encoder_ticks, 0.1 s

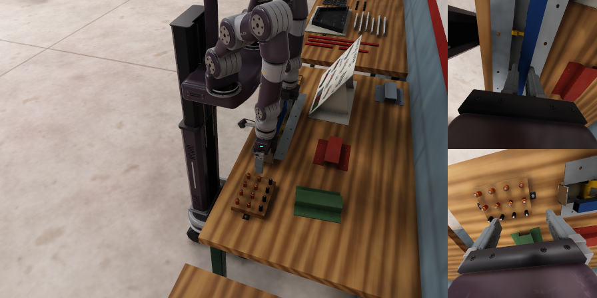R joints 35 33 17 134 1 -5 -36, 268 -333 1030, 0 0 -100, 1 100 0, 94. L joints -38 23 42 115 1 1 -52, 267 26 1009, -1 0 -100, 100 0 -1, 19. Torso joints 896. Base. Camera 450 -1149 1855, -28 68 -68, 93 36 -2
2445,2418,2243,3577,2062,1996,1641,94,1611,2304,2521,3357,2056,2058,1453,19,896,0,0,2048

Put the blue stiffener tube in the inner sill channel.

2446,2416,2245,3579,2056,1993,1645,94,1610,2302,2521,3362,2051,2055,1460,0,896,0,0,2048
